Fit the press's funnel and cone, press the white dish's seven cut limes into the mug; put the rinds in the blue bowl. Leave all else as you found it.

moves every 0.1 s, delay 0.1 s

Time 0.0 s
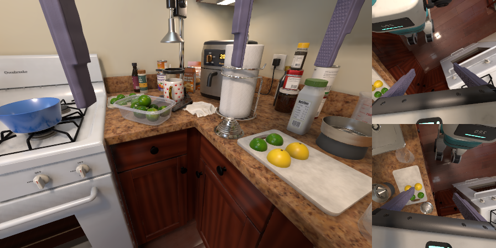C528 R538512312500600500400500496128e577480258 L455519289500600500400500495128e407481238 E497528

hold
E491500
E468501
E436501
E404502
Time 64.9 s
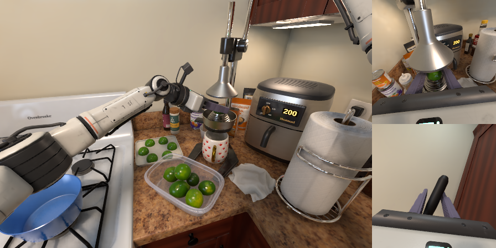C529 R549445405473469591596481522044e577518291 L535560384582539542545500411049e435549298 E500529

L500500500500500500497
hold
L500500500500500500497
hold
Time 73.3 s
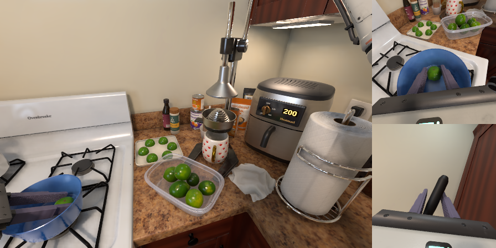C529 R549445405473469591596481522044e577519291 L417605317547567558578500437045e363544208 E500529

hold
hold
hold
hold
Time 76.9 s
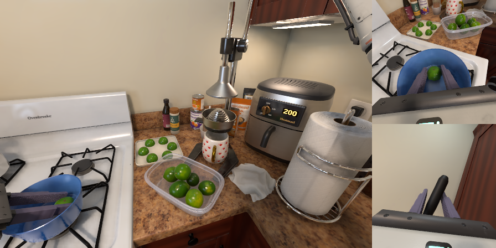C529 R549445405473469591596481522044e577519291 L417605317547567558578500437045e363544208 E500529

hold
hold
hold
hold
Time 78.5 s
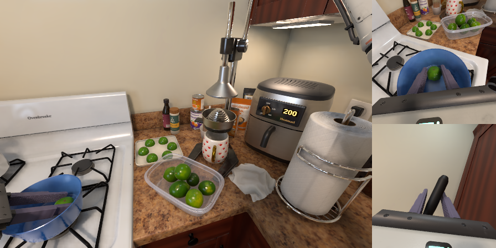C529 R549445405473469591596481522044e577519291 L417605317547567558578500437045e363544208 E500529

hold
hold
hold
hold
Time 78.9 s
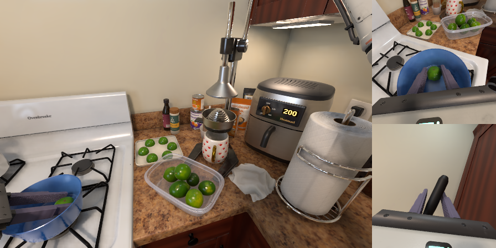C529 R549445405473469591596481522044e577519291 L417605317547567558578500437045e363544208 E500529

hold
hold
hold
hold
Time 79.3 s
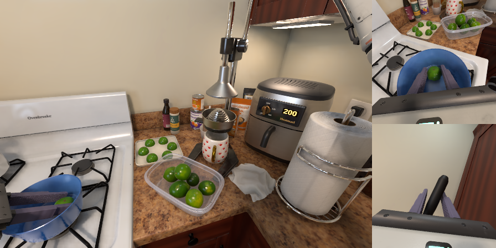C529 R549445405473469591596481522044e577519291 L417605317547567558578500437045e363544208 E500529

hold
hold
hold
hold
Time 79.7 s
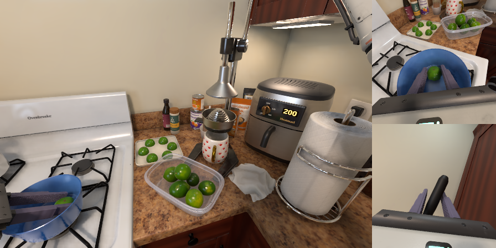C529 R549445405473469591596481522044e577519291 L417605317547567558578500437045e363544208 E500529

hold
hold
hold
hold
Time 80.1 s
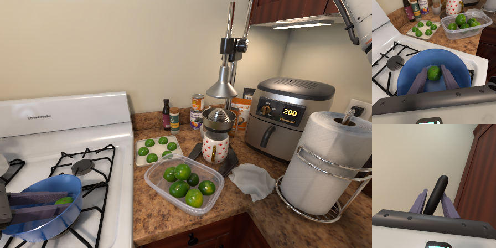C529 R549445405473469591596481522044e577519291 L417605317547567558578500437045e363544208 E500529

hold
hold
hold
hold
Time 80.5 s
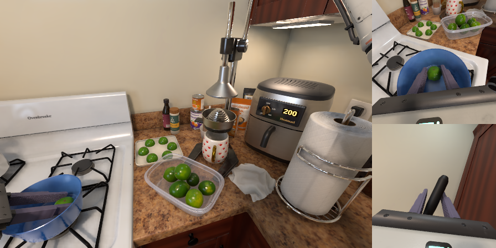C529 R549445405473469591596481522044e577519291 L417605317547567558578500437045e363544208 E500529

hold
hold
hold
hold
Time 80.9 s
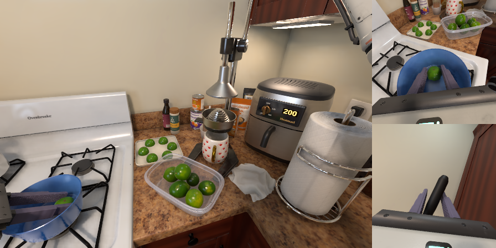C529 R549445405473469591596481522044e577519291 L417605317547567558578500437045e363544208 E500529

hold
hold
hold
hold
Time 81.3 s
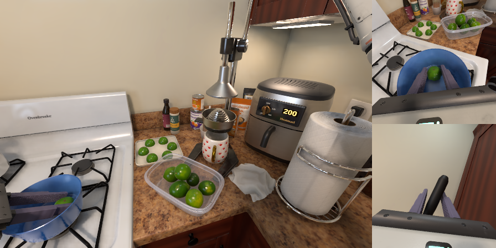C529 R549445405473469591596481522044e577519291 L417605317547567558578500437045e363544208 E500529

hold
hold
hold
hold
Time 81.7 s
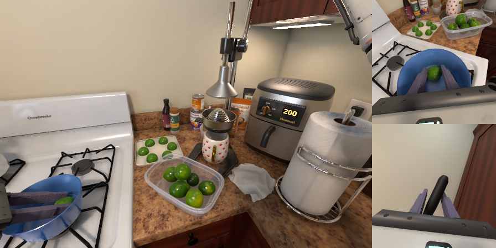C529 R549445405473469591596481522044e577519291 L417605317547567558578500437045e363544208 E500529

hold
hold
hold
hold
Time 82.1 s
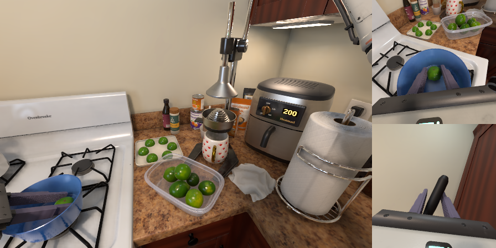C529 R549445405473469591596481522044e577519291 L417605317547567558578500437045e363544208 E500529

hold
hold
hold
hold
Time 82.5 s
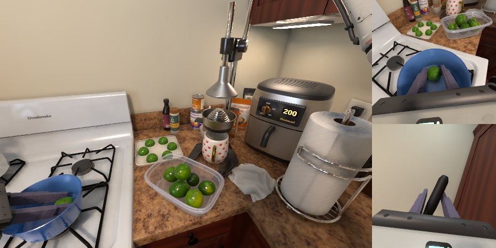C529 R549445405473469591596481522044e577519291 L417605317547567558578500437045e363544208 E500529

hold
hold
hold
hold
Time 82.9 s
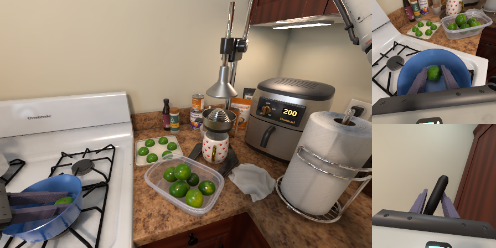C529 R549445405473469591596481522044e577519291 L417605317547567558578500437045e363544208 E500529

hold
hold
hold
hold
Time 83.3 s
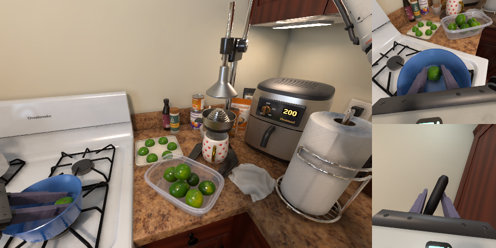C529 R549445405473469591596481522044e577519291 L417605317547567558578500437045e363544208 E500529

hold
hold
hold
hold
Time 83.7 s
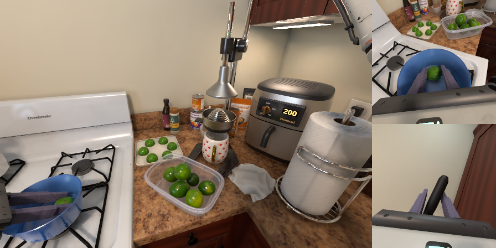C529 R549445405473469591596481522044e577519291 L417605317547567558578500437045e363544208 E500529

hold
hold
hold
hold
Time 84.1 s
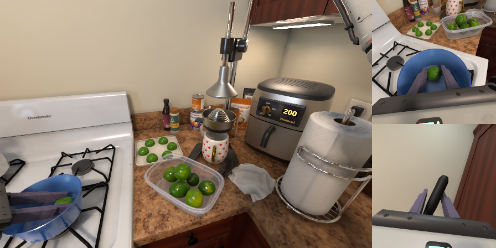C529 R549445405473469591596481522044e577519291 L417605317547567558578500437045e363544208 E500529

hold
hold
hold
hold
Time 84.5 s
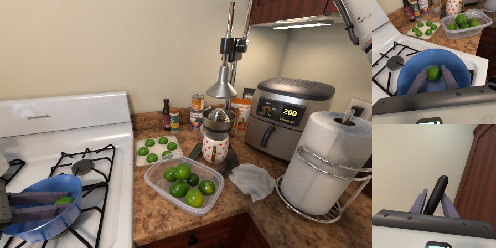C529 R549445405473469591596481522044e577519291 L417605317547567558578500437045e363544208 E500529

hold
hold
hold
hold
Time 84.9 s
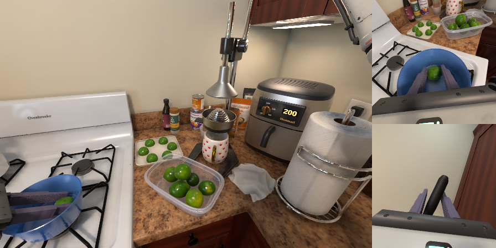C529 R549445405473469591596481522044e577519291 L417605317547567558578500437045e363544208 E500529

hold
hold
hold
hold
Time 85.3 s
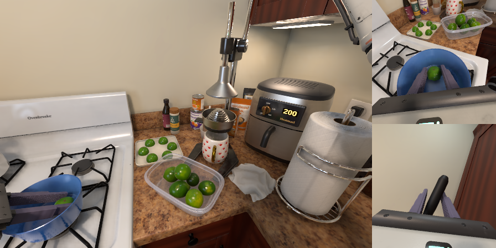C529 R549445405473469591596481522044e577519291 L417605317547567558578500437045e363544208 E500529

hold
hold
hold
hold
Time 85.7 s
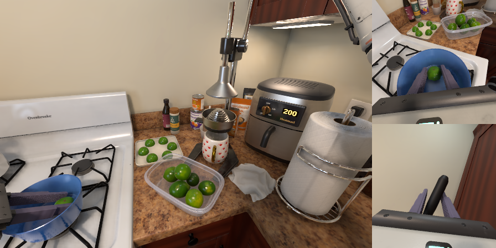C529 R549445405473469591596481522044e577519291 L417605317547567558578500437045e363544208 E500529

hold
hold
hold
hold
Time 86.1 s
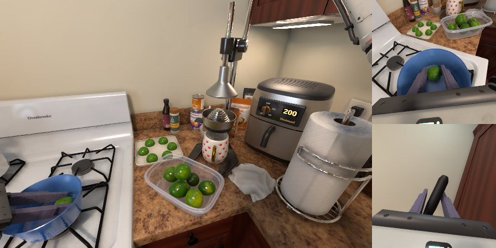C529 R549445405473469591596481522044e577519291 L417605317547567558578500437045e363544208 E500529

hold
hold
hold
hold
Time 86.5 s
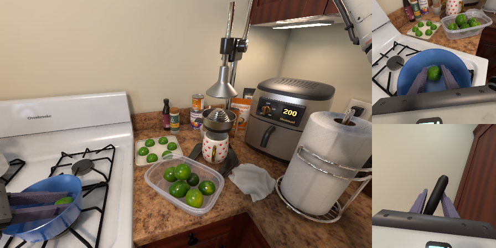C529 R549445405473469591596481522044e577519291 L417605317547567558578500437045e363544208 E500529

hold
hold
hold
hold
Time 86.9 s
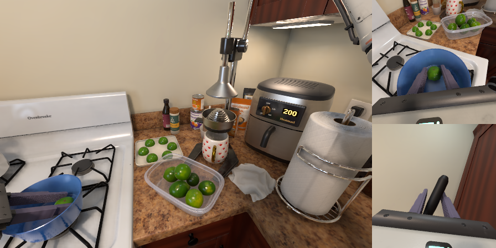C529 R549445405473469591596481522044e577519291 L417605317547567558578500437045e363544208 E500529

hold
hold
hold
hold
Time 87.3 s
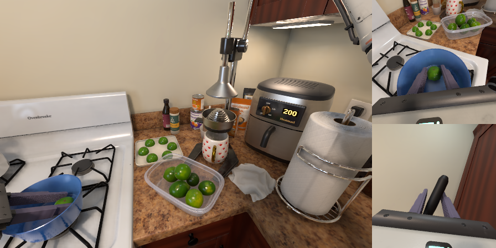C529 R549445405473469591596481522044e577519291 L417605317547567558578500437045e363544208 E500529

hold
hold
hold
hold
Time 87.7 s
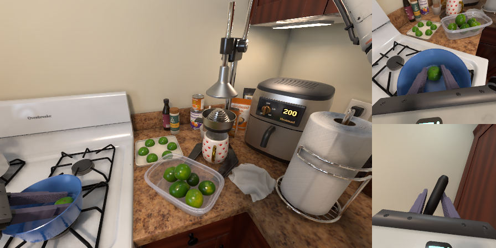C529 R549445405473469591596481522044e577519291 L417605317547567558578500437045e363544208 E500529

hold
hold
hold
hold
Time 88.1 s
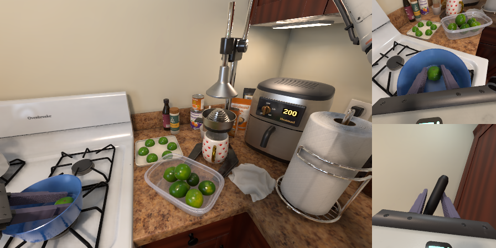C529 R549445405473469591596481522044e577519291 L417605317547567558578500437045e363544208 E500529

hold
hold
hold
hold
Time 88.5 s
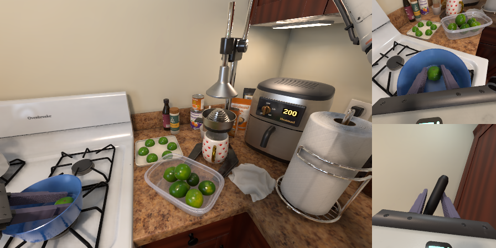C529 R549445405473469591596481522044e577519291 L417605317547567558578500437045e363544208 E500529

hold
hold
hold
L500500500500499500509
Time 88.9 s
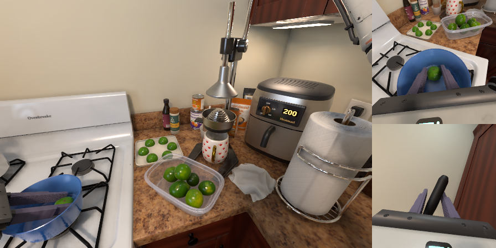C529 R549445405473469591596481522044e577519291 L417605317547567558578500437045e363544208 E500529

hold
hold
hold
L500498500
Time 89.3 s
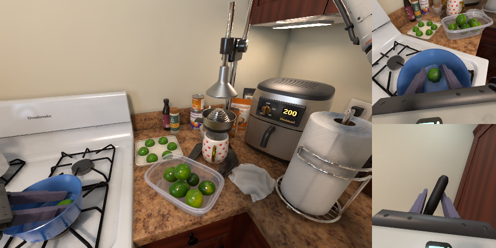C529 R549445405473469591596481522044e577519291 L417605317546567558578500438054e363544208 E500529

L498487498
L495472495
L494460492
L495454494e502502489
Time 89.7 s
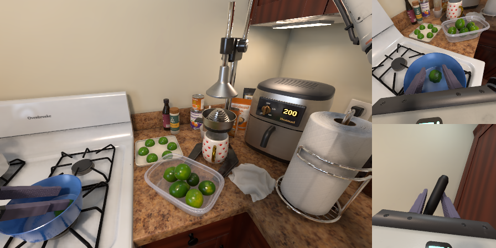C529 R549445405473469591596481522044e577519291 L415597316546567559579500438054e364544205 E500529

L503465513502498500500e498505510
L514481535503495499500
L521496547503494498500
L523504549503494498500
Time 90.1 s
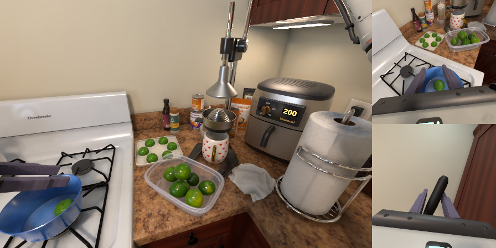C529 R548445405473469591596481522044e577518291 L418584325544565562581501442054e363545210 E500529

L524508547503494499500
L524510546503493499500
L524512546503493498500
L524513546503493498500e512509549
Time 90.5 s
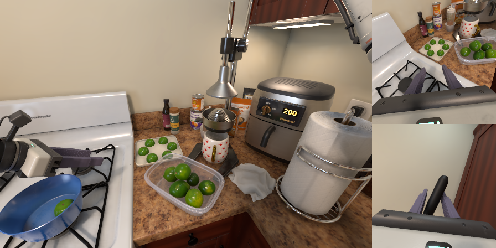C529 R549445405473469591596481522044e577518291 L429587345539561569586501450054e363548232 E500529

L524514546503493499500
L523514546503492499500
L523517545503491499500
L523517545503491499500
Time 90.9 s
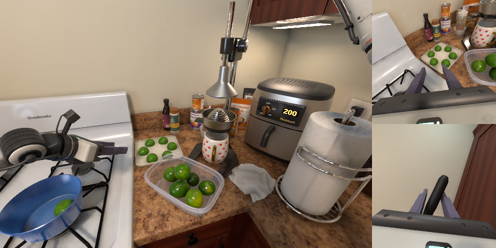C529 R549445405473469591596481522044e577518291 L439593366533558575591501460054e370553253 E500529

L522518545503491499500
L520520545503490499500
L517522545504489499500e537519535
L515523543504488499500
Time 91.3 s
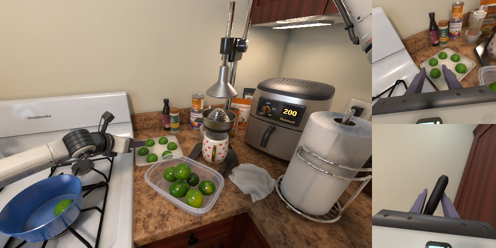C529 R549445405473469591596481522044e577518291 L449601386523554581596500473054e383562271 E500529

L512521536503490499500
L507518528503492500500
L503511516502495500500
hold
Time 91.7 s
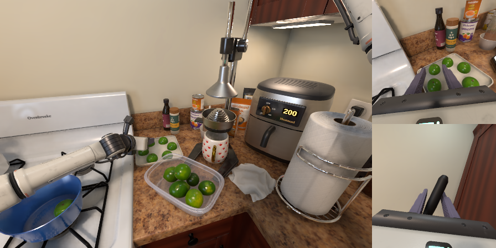C529 R549445405473469591596481522044e577518291 L454609400512550585599500486054e399569282 E500529

hold
L499501500
hold
hold
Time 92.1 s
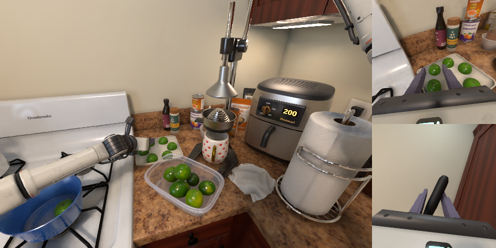C529 R548445405473469591596481522044e577519291 L453609401511550586599500487054e401570283 E500529

hold
hold
hold
hold
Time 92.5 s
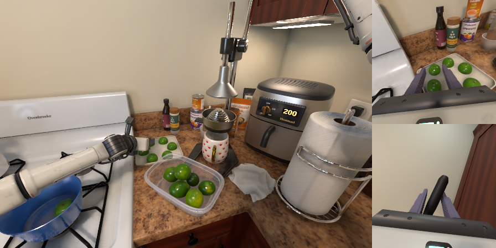C529 R548445405473469591596481522044e577519291 L453609401511550586599500487054e401570283 E500529

hold
hold
hold
L500506506500499500505
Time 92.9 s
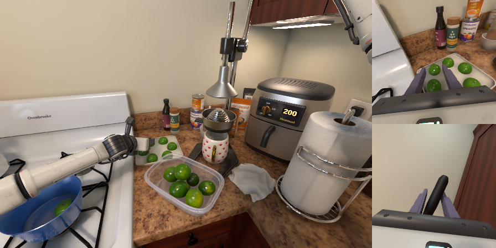C529 R549445405473469591596481522044e577519291 L453609401511550586599500487054e401570283 E500529

L501513513
L502515515
L502514515
L502511513
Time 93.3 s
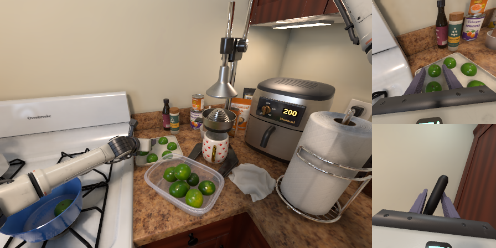C529 R549445405473469591596481522044e577518291 L454614406511550586599500488059e405572285 E500529

L502508510
L501504505
hold
hold
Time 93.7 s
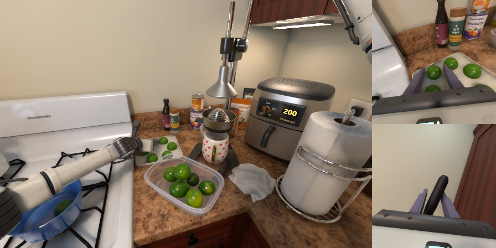C529 R549445405473469591596481522044e577519291 L455617410511550586599500488059e410573287 E500529

hold
hold
hold
hold
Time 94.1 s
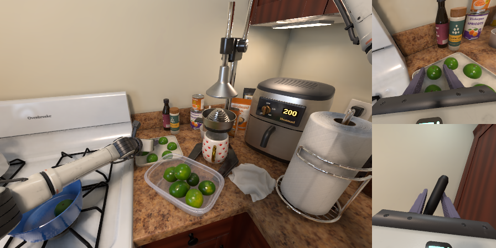C529 R548445405473469591596481522044e577519291 L455617409511550586599500488059e410573287 E500529

hold
hold
hold
hold
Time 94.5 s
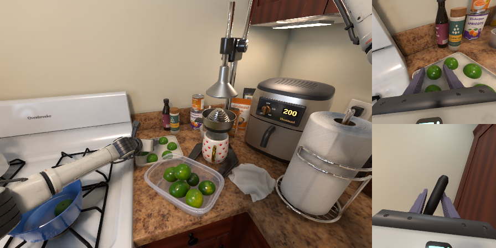C529 R548445405473469591596481522044e577519291 L455617409511550586599500488059e410573287 E500529

hold
hold
hold
hold
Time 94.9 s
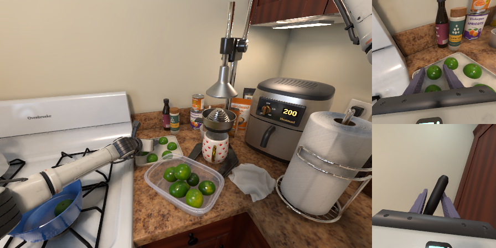C529 R549445405473469591596481522044e577519291 L455617409511550586599500488059e410573287 E500529

hold
hold
hold
hold
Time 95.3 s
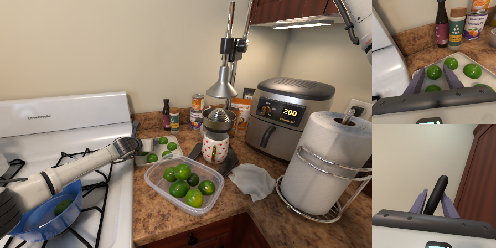C529 R549445405473469591596481522044e577519291 L455617409511550586599500488059e410573287 E500529

hold
hold
hold
hold
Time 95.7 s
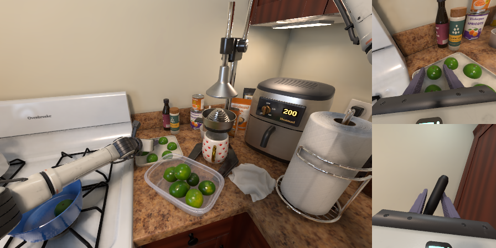C529 R549445405473469591596481522044e577519291 L455617409511550586599500488059e410573287 E500529

hold
hold
hold
hold
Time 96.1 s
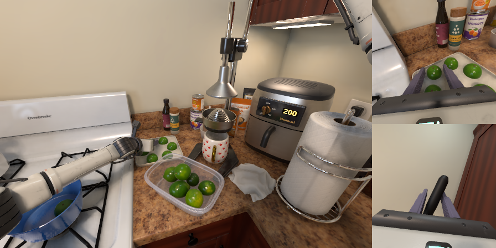C529 R549445405473469591596481522044e577519291 L455617409511550586599500488059e410573287 E500529

hold
hold
hold
hold
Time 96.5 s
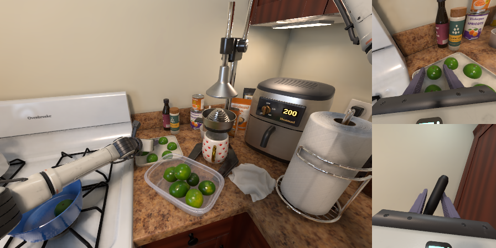C529 R549445405473469591596481522044e577519291 L455617409511550586599500488059e410573287 E500529

L500500500500500500497
hold
hold
hold
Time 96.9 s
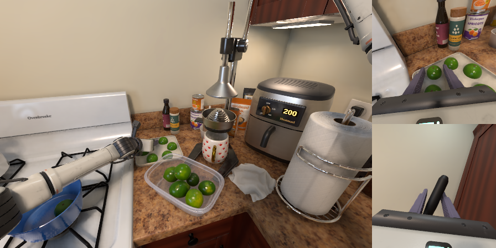C529 R549445405473469591596481522044e577519291 L455617409511550586599500488059e410573287 E500529

hold
L500500500500500500497
hold
L500500500500500500497
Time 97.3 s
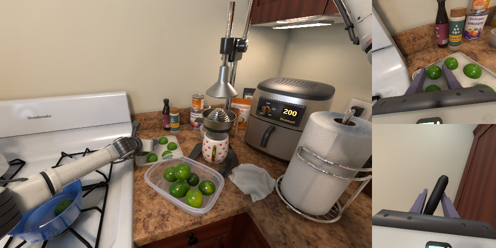C529 R549445405473469591596481522044e577519291 L455617409511550586599500488053e410573287 E500529

hold
L500500500500500500497
hold
L500500500500500500497
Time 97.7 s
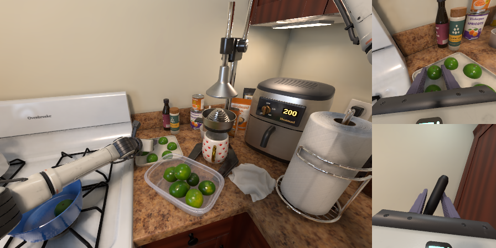C529 R549445405473469591596481522044e577519291 L455617409511550586599500488048e410573287 E500529

hold
hold
L500494499
L500480497501501500500
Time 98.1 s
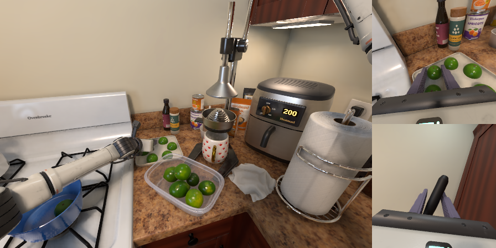C529 R549445405473469591596481522044e577519291 L455617409511550586599500488047e410573287 E500529

L503466495501504500500e485482499
L510458492501509500500e482475499
L518456489501513499500
L525458486502516498500
